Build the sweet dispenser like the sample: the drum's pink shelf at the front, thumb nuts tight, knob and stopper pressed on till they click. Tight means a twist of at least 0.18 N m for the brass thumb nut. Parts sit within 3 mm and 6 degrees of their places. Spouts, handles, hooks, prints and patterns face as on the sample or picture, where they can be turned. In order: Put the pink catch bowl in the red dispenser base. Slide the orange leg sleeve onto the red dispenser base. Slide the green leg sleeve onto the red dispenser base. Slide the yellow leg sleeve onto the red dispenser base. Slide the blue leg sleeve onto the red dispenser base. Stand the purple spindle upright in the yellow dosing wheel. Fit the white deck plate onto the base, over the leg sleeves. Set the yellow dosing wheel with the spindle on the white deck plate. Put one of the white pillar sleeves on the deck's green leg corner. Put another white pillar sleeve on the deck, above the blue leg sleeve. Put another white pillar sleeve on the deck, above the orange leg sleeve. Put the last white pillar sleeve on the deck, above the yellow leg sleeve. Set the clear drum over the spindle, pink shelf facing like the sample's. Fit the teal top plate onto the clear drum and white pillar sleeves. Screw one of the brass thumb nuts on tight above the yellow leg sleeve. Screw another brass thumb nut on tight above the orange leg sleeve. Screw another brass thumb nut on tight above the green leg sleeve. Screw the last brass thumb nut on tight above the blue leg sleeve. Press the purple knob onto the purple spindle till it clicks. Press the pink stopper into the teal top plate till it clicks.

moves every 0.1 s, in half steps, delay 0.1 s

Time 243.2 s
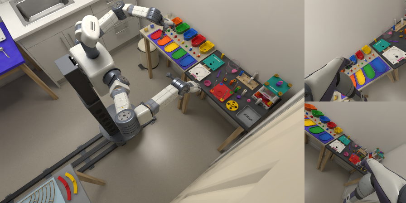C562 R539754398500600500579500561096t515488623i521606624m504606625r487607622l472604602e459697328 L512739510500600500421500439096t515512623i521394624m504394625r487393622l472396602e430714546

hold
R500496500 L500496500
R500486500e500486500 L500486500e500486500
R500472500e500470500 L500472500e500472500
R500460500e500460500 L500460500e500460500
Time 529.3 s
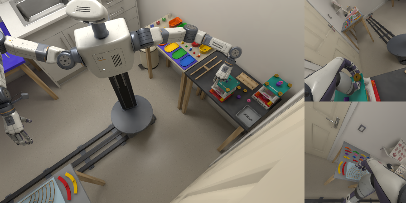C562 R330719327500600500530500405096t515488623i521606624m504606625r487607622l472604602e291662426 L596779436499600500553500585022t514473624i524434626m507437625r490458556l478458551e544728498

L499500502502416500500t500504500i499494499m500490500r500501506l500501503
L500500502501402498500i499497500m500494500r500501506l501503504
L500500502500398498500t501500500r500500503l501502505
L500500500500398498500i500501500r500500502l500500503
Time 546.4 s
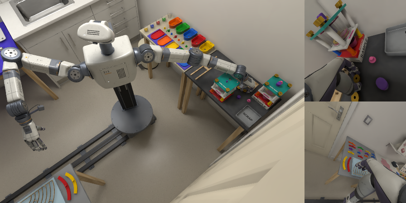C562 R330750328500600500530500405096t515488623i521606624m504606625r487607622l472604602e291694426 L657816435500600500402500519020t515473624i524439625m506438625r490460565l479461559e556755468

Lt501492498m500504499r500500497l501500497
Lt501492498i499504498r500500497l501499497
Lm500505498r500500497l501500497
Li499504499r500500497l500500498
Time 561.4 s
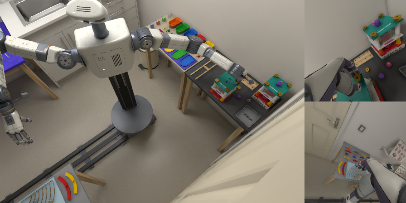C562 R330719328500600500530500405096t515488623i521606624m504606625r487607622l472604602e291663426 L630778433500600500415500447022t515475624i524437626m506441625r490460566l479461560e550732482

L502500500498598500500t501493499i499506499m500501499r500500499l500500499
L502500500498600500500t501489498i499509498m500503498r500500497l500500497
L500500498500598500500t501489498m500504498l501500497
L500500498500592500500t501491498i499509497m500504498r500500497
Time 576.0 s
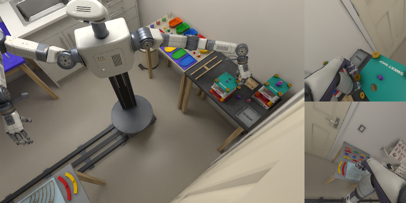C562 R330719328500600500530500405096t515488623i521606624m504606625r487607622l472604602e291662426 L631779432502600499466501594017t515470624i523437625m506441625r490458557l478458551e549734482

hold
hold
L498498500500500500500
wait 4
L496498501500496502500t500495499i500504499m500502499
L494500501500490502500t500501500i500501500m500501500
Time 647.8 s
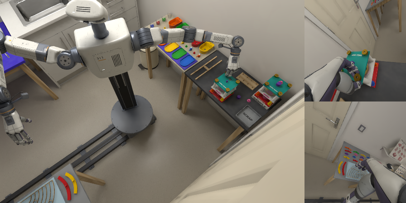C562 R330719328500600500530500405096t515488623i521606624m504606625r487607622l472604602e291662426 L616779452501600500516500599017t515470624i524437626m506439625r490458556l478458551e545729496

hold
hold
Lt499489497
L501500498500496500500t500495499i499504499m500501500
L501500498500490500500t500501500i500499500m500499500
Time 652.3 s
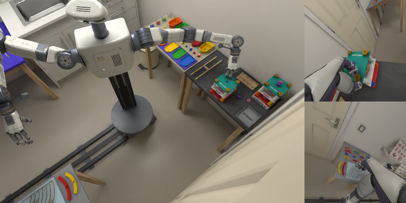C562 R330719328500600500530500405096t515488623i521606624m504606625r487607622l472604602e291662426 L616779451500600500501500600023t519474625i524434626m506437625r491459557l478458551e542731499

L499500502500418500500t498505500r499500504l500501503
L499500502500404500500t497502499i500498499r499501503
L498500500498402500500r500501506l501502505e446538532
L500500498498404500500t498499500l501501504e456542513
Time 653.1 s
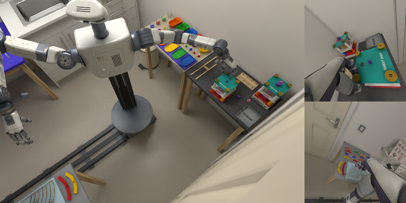C562 R330719328500600500530500405096t515488623i521606624m504606625r487607622l472604602e291662426 L615779452500600500402500519032t515477625i524430625m506430625r490460566l479461559e526746506

L500502500500398500500
L502500500502408500500t500494500i500504501m500504501
L500500500502428501500
L500500502500452502500t500494500i500505500m500505500
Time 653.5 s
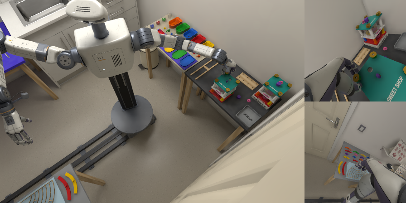C562 R330719327500600500530500405096t515488623i521606624m504606625r487607622l472604602e291662426 L615779451501600500411501455026t515473625i524432626m506432626r490460566l479461560e532750495

Lt500495500i500507500m500506500
Lt500500499i500507500m500506500
Li500506500m500505500
L500502500t500493499i499503499m500502499
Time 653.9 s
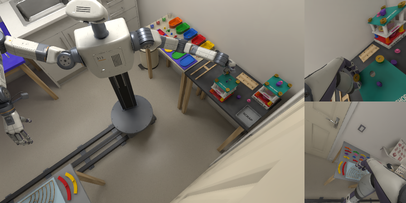C562 R330719328500600500530500405096t515488623i521606624m504606625r487607622l472604602e291662426 L615779452500600500415500447020t515473625i524438626m506437626r490460566l479461560e533750493

L500502500500502500500t501482496i498506497m500505497r500500498l500500498
Lt502474492i498510496m500508495r500500497l501500497
L498500500t502473490i498512495m500510495r500500497
Lr500500497l501499497
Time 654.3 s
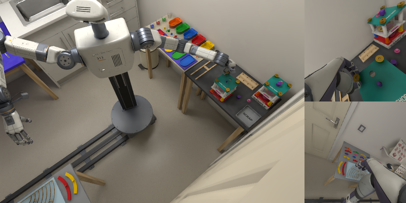C562 R330719328500600500530500405096t515488623i521606624m504606625r487607622l472604602e291662426 L615779452500600500415500448017t516470624i524438626m506438625r490460564l479461557e533750493

L500500502500512500500t502475491m499511495r500500497
L500500502500536500500r500500497l500500498
L500500502500556500500t501475491r500500497l500500498
L502500501500564500500e478486545
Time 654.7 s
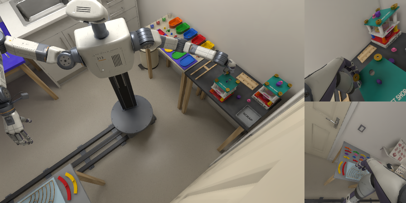C562 R330719327500600500530500405096t515488623i521606624m504606625r487607622l472604602e291662426 L615779452500600500407500463017t517470624i524437625m505439624r490460560l479460555e530750498

L502500500500564500500t499475491i498514496m500509497r500499497l500499498
L501500498500564500500t498475491m501506498l500499498
L501500498500564500500
L501500498500564498500t496476491i497515495m501506497r499499499l500499499
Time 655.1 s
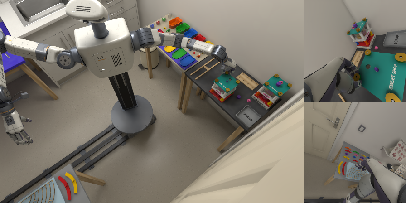C562 R330719328500600500530500405096t515488623i521606624m504606625r487607622l472604602e291662426 L615779452500600500401500510015t519469624i524437626m505441624r490459557l479459552e526747506

L503500497500552498500
L501498498500528500500t494476491r500499499
L501498496
Lt492476491m500504498r500499499
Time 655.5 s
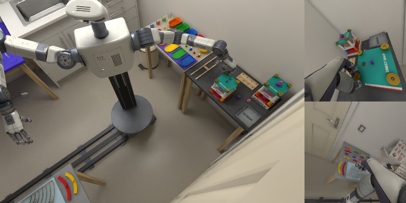C562 R330719328500600500530500405096t515488623i521606624m504606625r487607622l472604602e291662426 L615779452500600500408500539015t521469624i524437626m506442624r490458556l478458551e526744508

hold
L501500496t491476490
L501500498500498500500
L501502498500496500500t494486496i499509497m501502499
L501502498500496500500t500499500i500501500m500501500
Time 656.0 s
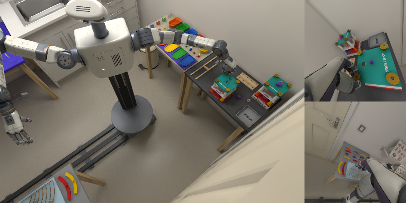C562 R330719328500600500530500405096t515488623i521606624m504606625r487607622l472604602e291662426 L615779452500600500407500538015t520469624i524437626m505442624r490457556l478458551e526745508

Lt501502500i500498500m500498500
Lt500503500i500496500m500496500
Lt498508499i499491499m500489500r500501502l500501501
Lt496508500i500493500m501488501r500501504
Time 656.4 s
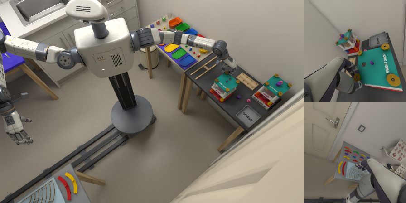C562 R330719328500600500530500405096t515488623i521606624m504606625r487607622l472604602e291662426 L615779452500600500407500537022t521473625i524434626m505438624r490457556l478458551e526745508

Lt495505500i500496500l500502505
Lt496501500m501497501r500501506l500501503
L500496502t498499500
L500482502r500501505l501501503
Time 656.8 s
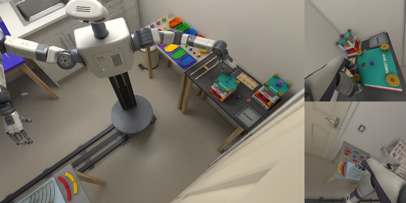C562 R330719328500600500530500405096t515488623i521606624m504606625r487607622l472604602e291662426 L615779452500600500407500537035t516479624i524428626m506428625r490459562l478460555e526745508

L500472500r500500502
L500472500i500501500r500500502
L500480500l500500502
L500488500
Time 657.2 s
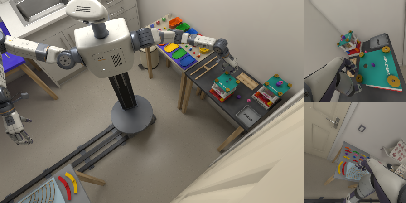C562 R330719328500600500530500405096t515488623i521606624m504606625r487607622l472604602e291662426 L615774452500600500407500537034t516478625i524429626m506429625r490460566l479461558e527743508

hold
hold
hold
Lt499502500i499496500m500502499
Lt499511502i498486502m499515490
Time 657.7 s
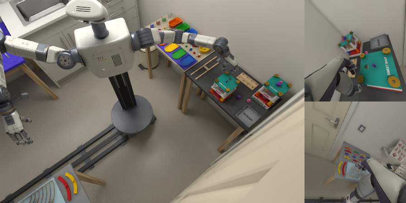C562 R330719328500600500530500405096t515488623i521606624m504606625r487607622l472604602e291662426 L615773452500600500407500537036t515479625i523427626m506430624r490460566l478461559e527743508

Lt499523501i495474501m499526471
Lt500529499i493472498m500523459
Lt501523497i494481496m501511463
Lm501501481
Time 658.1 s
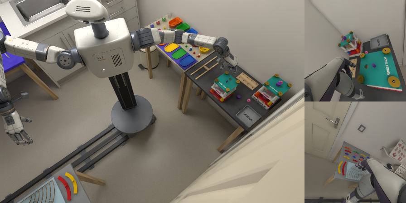C562 R330719328500600500530500405096t515488623i521606624m504606625r487607622l472604602e291662426 L615773452500600500407500537068t515510624i516397625m506456579r490460566l478461559e527743508

Lm501500492
Lm500500497
Lt499497501i499503501m500501498
L506488492502494500500t499485501i499511501
L515476480504490499500t500485501i500512501
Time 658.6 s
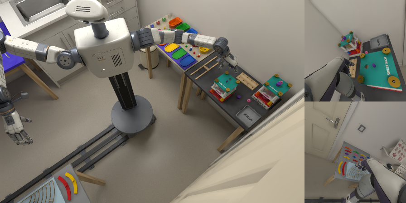C562 R330719328500600500530500405096t515488623i521606624m504606625r487607622l472604602e291662426 L615773452500600500407500536069t515510624i515397625m506456575r490460566l478461559e528743508

L534478456508484498500t500488500i500512500e552468470
L554492435512476499500t500490500i500512500e574454448
L566500419512472499500t500487500i500513500e583442430
L568500417512470497500t500487500i500512500
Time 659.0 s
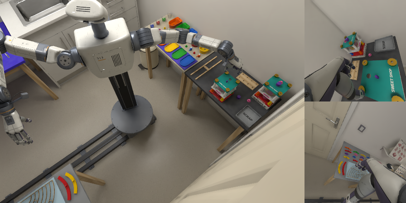C562 R330719328500600500530500405096t515488623i521606624m504606625r487607622l472604602e291662426 L624770442500600507403499522042t515492625i515414625m506457575r490460566l478461559e542734497

L554502437512474497500t500489500i500510500
L535504460508482498500t500498500i500504500m500500499
L522508472506486499500i500502500m500499500
L520510474504488499500t500499500i500504500m500499500
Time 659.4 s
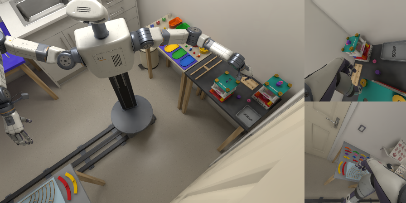C562 R330719327500600500530500405096t515488623i521606624m504606625r487607622l472604602e291662426 L634770429500599514400499505026t515482625i515425625m506457574r490460566l478461559e553722484

L524512473504488499500t501488498i501513498m500500498r500500498l501499499
L525524477506486499500t500496499i500504499m500501500r500501500l501500500
L523542478508482498500i500497500m500500501r500500501l500500501e501554421
L520554474508480500500t499504501r500500501l500500501e490568403
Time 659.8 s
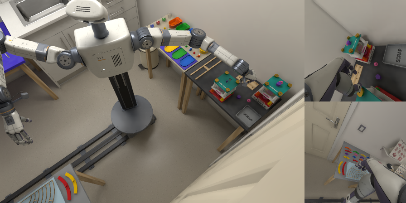C562 R330719328500600500530500405096t515488623i521606624m504606625r487607622l472604602e291662426 L640776424498598519400500492018t515477624i515431625m506457574r490460566l479461559e555725471

L516562473511478501500t500502501e486550396
L511570479511478501500e488530396
L508564483508482500500
L505548488506488500500
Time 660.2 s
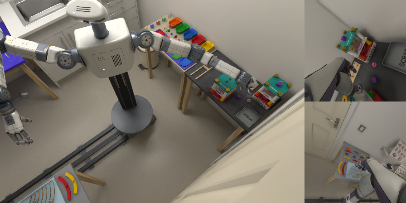C562 R330719327500600500530500405096t515488623i521606624m504606625r487607622l472604602e291662426 L643789420493597525403499477022t515479625i515427625m506456575r490460566l479461560e553732449

L503528495504492499500
hold
hold
hold
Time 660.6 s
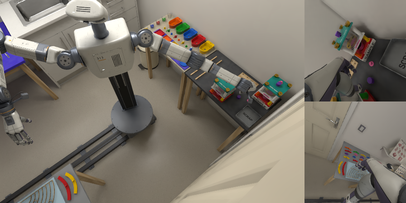C562 R330719328500600500530500405096t515488623i521606624m504606625r487607622l472604602e291662426 L643793419493596526404500473022t515479625i515427625m506456575r490460566l479461560e552732443

R500504500 L500506500
R500518500e500518500 L500520500e500518498
R500534500e500534500 L500536498e500534498
R500546500e500542500 L500546498e499540496
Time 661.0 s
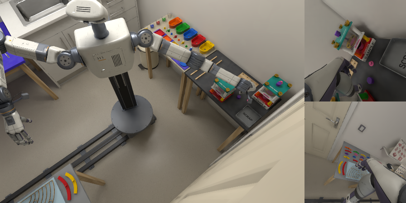C562 R330722328500600500530500405096t515488623i521606624m504606625r487607622l472604602e291666426 L643796419493596526404500473022t515479625i515427625m506456575r490460566l479461560e552735442

R500546498e500540498 L502544500e500538494
R502542500e500540498 L500542500e499538496
R500534500e500536500 L500534500e500538502
R500518500e502530501 L500518500e502532510
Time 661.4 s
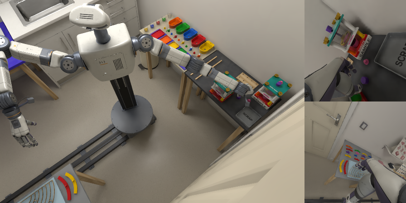C562 R330731328500600500530500405096t515488623i521606624m504606625r487607622l472604602e291675426 L643806419493596526404500473022t515479625i515427625m506456575r490460566l479461560e552744442

hold
hold
hold
hold
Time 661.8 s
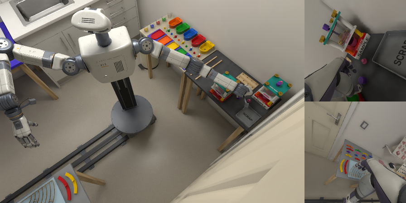C562 R330732328500600500530500405096t515488623i521606624m504606625r487607622l472604602e291676426 L643807419493596526404500473022t515479625i515427625m506456575r490460566l479461560e552746443

L499514502
L498528507
L496534507
L496532509
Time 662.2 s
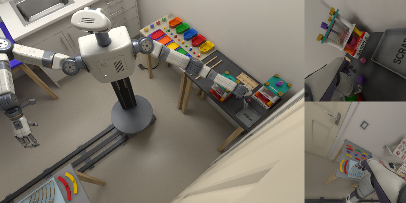C562 R330733328500600500530500405096t515488623i521606624m504606625r487607622l472604602e291676426 L643811420493596526404500473022t515479625i515427625m506456575r490460566l479461560e551747442

L498522507
L499514504t500494500i500504500
L500508502
Lt500494500
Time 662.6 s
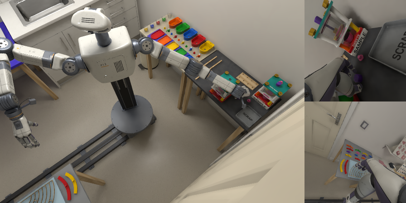C562 R330733328500600500530500405096t515488623i521606624m504606625r487607622l472604602e291676426 L642815421493596526404500473019t515476625i516429625m506456575r490460566l479461560e551748441

Lt500495500i500504500
Lt500495500
Lt500496500i500503500
Lt500500499i499500500
